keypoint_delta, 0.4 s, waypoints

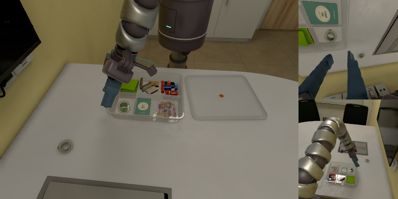R -150 444 399, -41 90 -15, 11 -12 -99, 58. Camera 550, -1 73 68, 100 1 0

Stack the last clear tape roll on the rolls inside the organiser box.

R440500459479495462529492467
